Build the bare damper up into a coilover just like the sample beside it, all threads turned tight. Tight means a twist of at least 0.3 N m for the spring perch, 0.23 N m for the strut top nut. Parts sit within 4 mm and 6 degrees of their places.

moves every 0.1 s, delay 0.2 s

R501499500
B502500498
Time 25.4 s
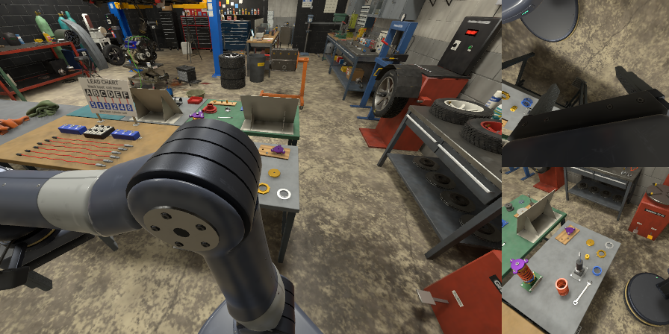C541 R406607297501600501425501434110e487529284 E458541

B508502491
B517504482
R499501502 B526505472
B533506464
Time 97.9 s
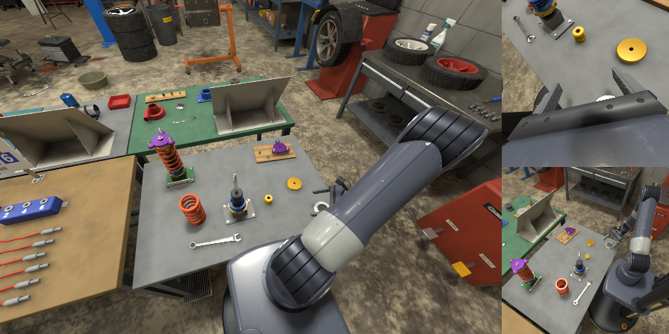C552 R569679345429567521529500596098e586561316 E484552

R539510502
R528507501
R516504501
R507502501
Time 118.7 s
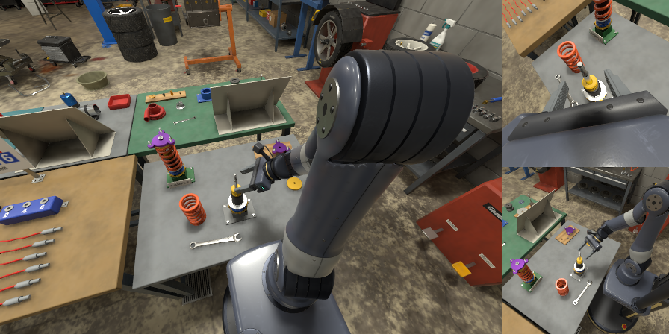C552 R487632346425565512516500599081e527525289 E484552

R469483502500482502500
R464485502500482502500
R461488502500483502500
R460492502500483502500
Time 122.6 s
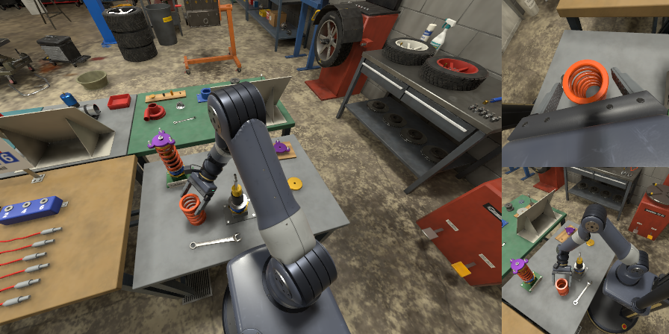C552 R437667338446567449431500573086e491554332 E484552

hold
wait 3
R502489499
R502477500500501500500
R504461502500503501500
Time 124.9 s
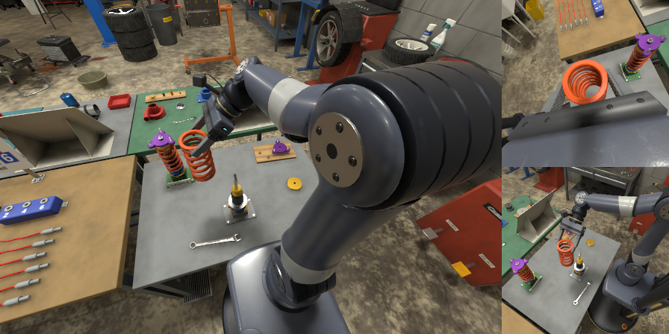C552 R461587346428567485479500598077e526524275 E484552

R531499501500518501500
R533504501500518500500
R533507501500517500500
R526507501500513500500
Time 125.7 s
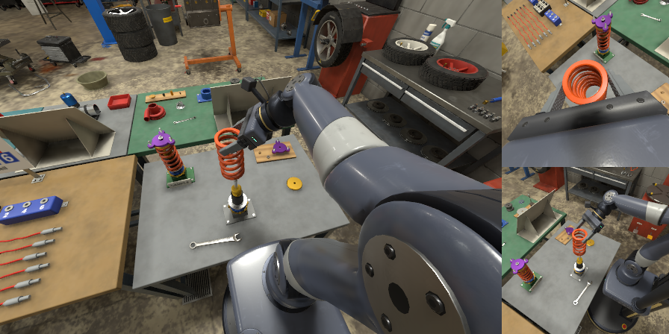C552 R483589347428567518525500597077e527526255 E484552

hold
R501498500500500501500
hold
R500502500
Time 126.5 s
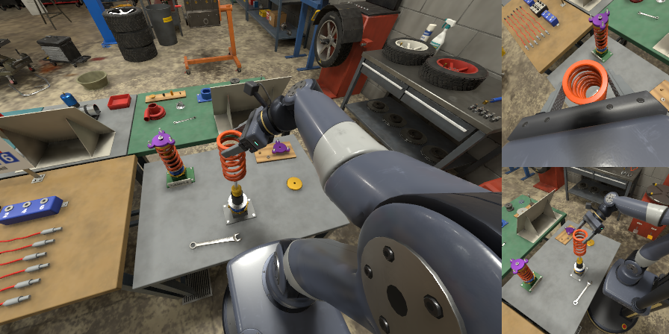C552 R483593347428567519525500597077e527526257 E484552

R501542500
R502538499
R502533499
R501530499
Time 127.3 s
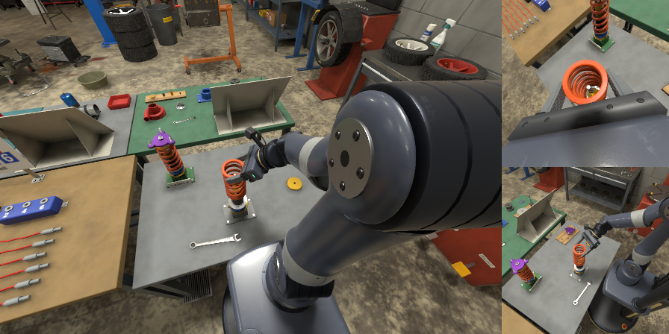C552 R482626347428567519525500597077e526524281 E484552

R501523499
R501514499
R501509499
R501504498
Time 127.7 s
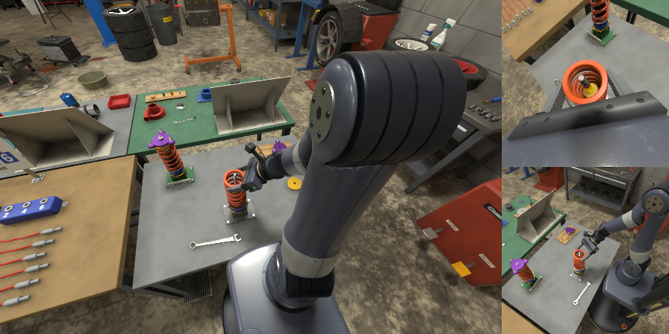C552 R482639347428567519525500597077e526526294 E484552

R501500499
hold
hold
R501498499
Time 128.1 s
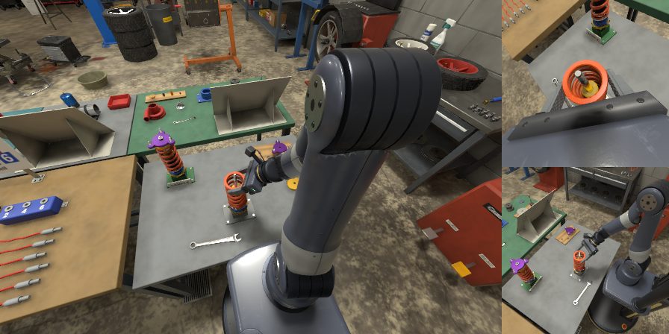C552 R482640347428566519525500597077e526527296 E484552

hold
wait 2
R500500500500500500522
hold
hold
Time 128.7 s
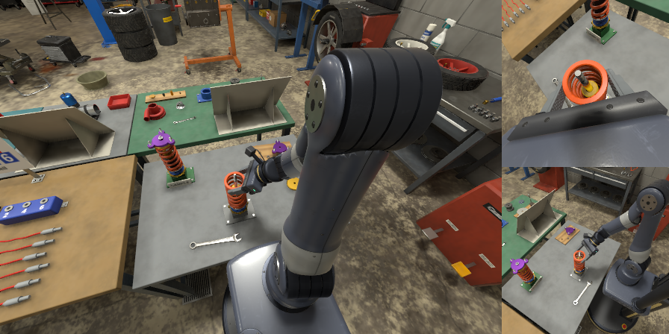C552 R482640347428567519525500597077e526527296 E484552

hold
hold
hold
R504498499
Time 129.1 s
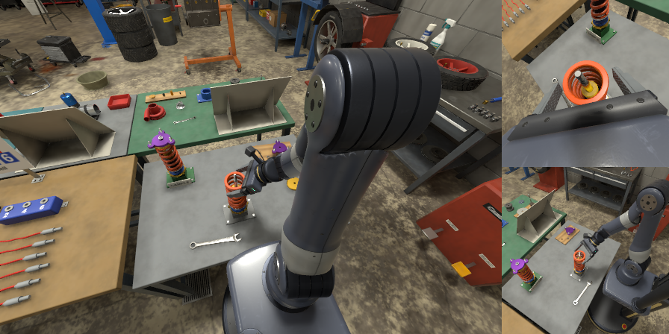C552 R482641347428567519525500597099e526527296 E484552

R513495496
R524492494
R535490494
R541494498
R544506508
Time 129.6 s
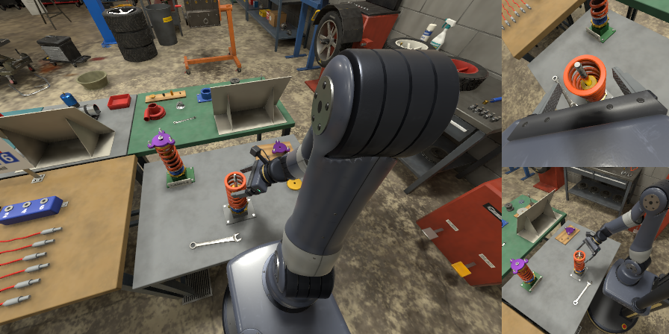C552 R490638345428566519525500597099e529526291 E484552

R544518517
R543525523
R542529526
R542530527
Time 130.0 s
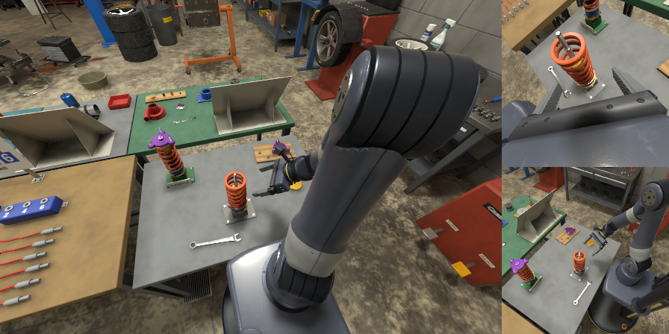C552 R508642349427566519525500597099e538529303 E484552

R541529526
R540529525
R540530525
R540530525
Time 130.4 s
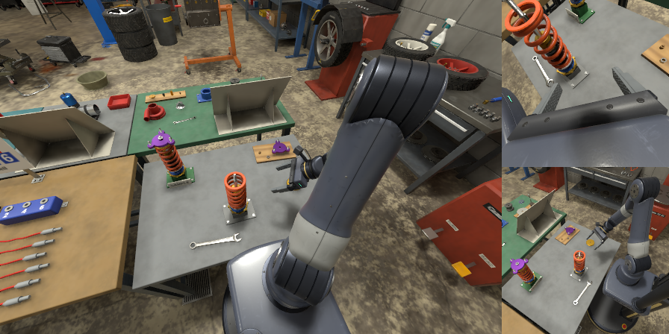C552 R526655360427566518525500597099e553541320 E484552

R539531525
R539532525
R538532524
R534532522
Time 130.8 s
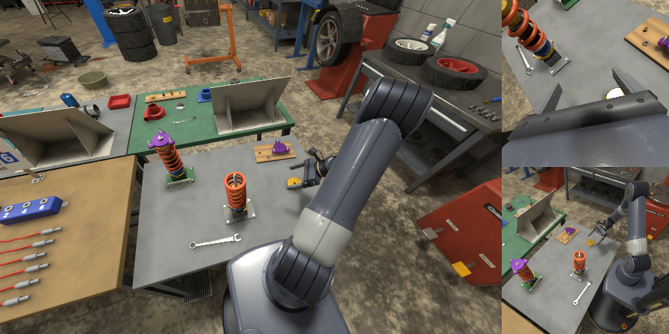C552 R544668371427566518525500597099e566556330 E484552

R528528518
R521521513
R512513507
R505506502
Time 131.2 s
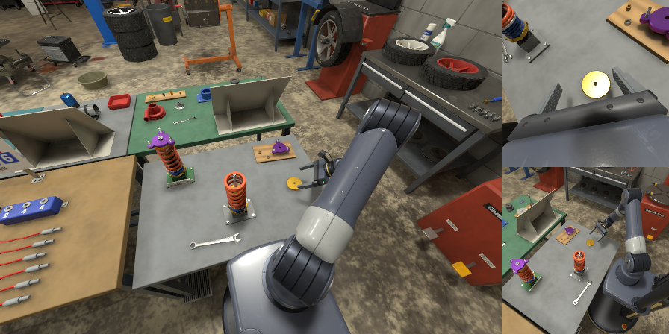C552 R558681380427566518525501597099e575570336 E484552

R501501500
hold
R499499500500500499500
hold
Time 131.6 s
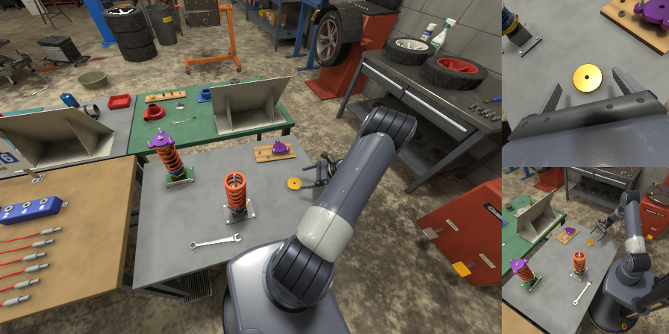C552 R560684381427566519525500597099e576571337 E484552

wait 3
R499500499
hold
hold
R493506501
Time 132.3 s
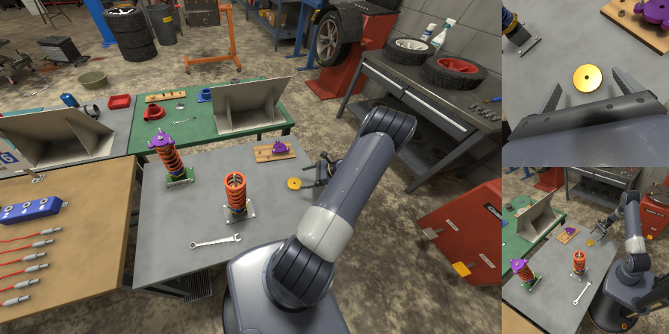C552 R560684381428567518525500597099e575571337 E484552

R487514501
R483521502
R482525502
R487523501
R494516500
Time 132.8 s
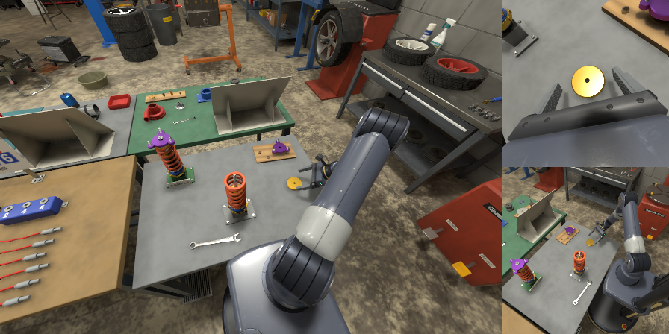C552 R554691382428567518525500597099e574577341 E484552

R499508500
hold
hold
R500499499500500500471
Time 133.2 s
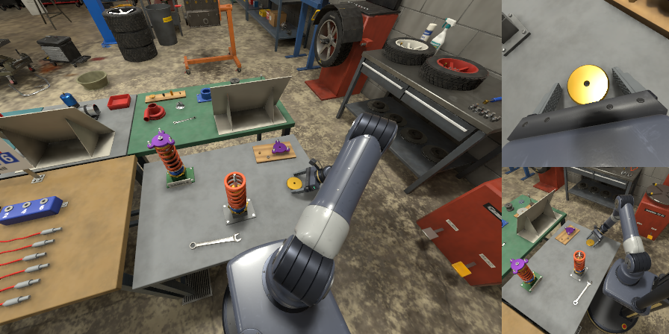C552 R552697382428567518525500597099e574580343 E484552

hold
hold
hold
hold
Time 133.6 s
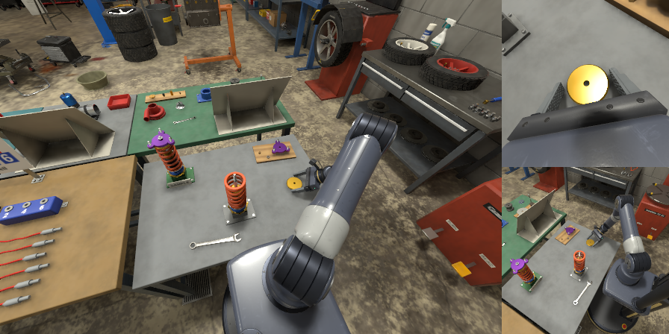C552 R552697382428567518525500597081e574580343 E484552

hold
hold
R500499500500500500492
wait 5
R499490499
R497479498
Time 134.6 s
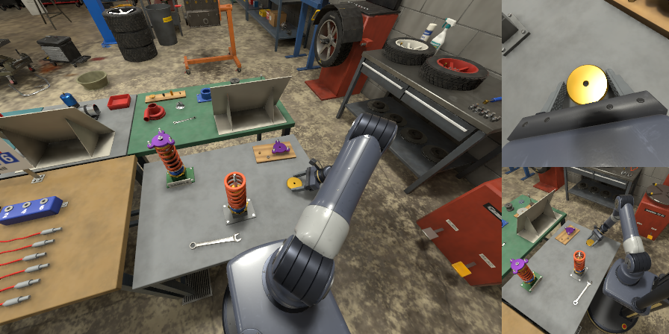C552 R552697382428567518525500597077e574580343 E484552

R491468495
R485461492
R479456489
R476455488
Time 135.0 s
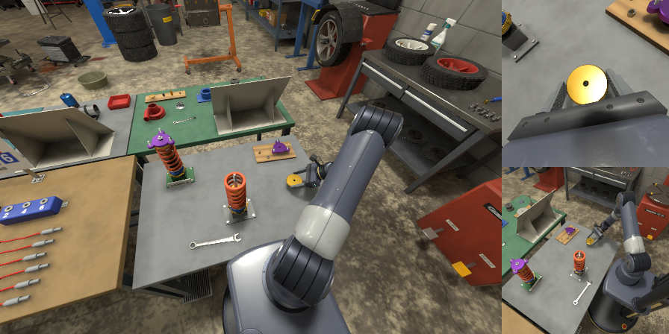C552 R548685381428567519525500597077e570569339 E484552

R475455487
R475455486
R475455487
R475456487
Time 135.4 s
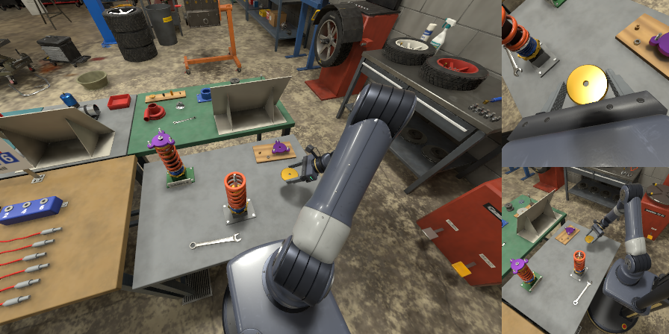C552 R538665376428567519525500597077e559551330 E484552

R475456487
R475455487
R474455486500500501500
R473458485
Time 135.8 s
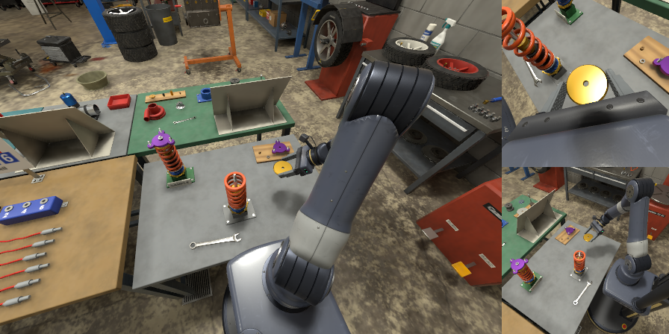C552 R527646370428567519525500597077e547537316 E484552

R471461484
R467464482
R463469480
R461475478
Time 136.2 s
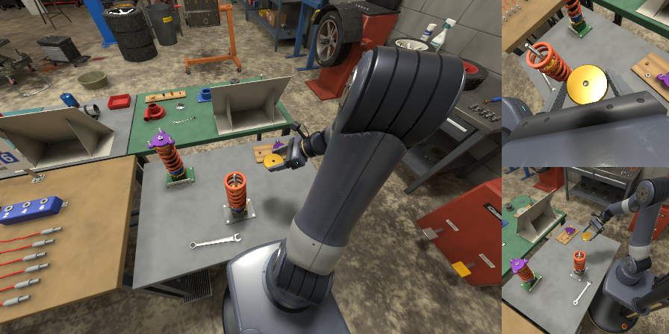C552 R514629364428567519525500597077e536528298 E484552

R459483477
R457490476
R458496476
R463501478
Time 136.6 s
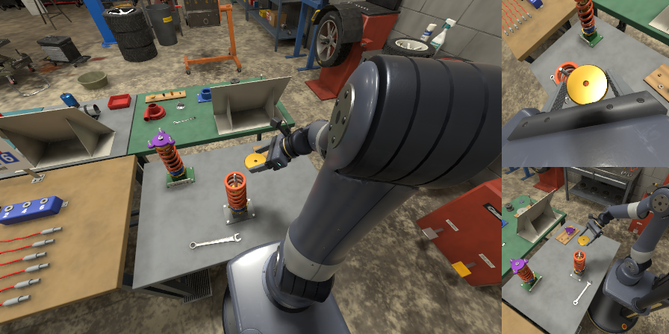C552 R496621354428567519525500597077e528524282 E484552

R473504485
R483504491
R492502495
hold
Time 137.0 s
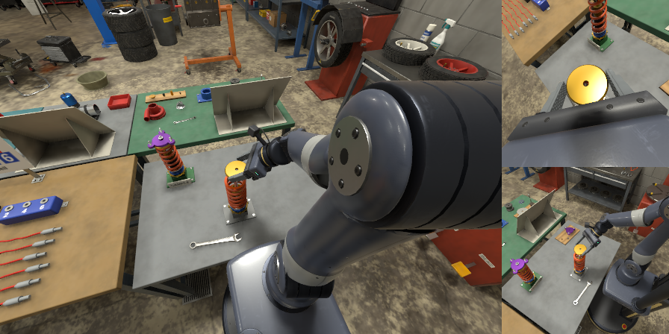C552 R483622347428567519525500597077e526524276 E484552

hold
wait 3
R501500501
hold
R501500501
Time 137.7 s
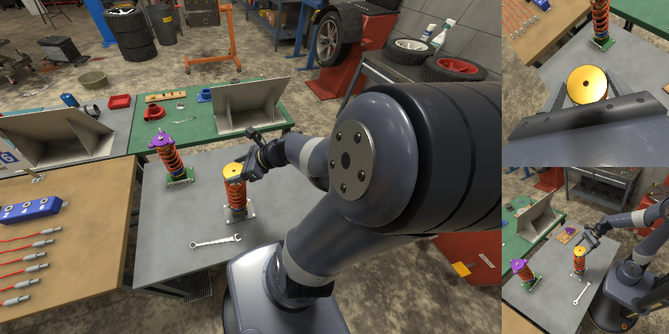C552 R483622347428567519525500597077e526524275 E484552

hold
hold
hold
R501502500
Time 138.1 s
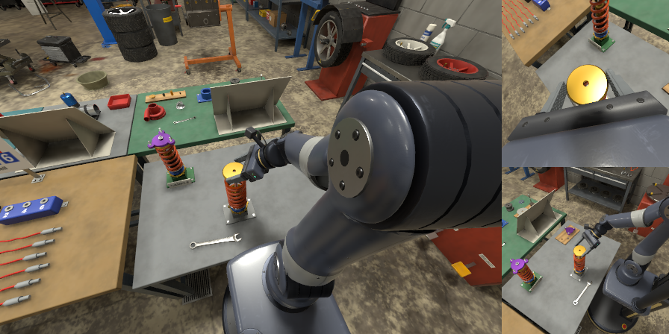C552 R483623347428567519525500597077e526524276 E484552

R501504500
R501505500
R500506500
R500506500
R501505500
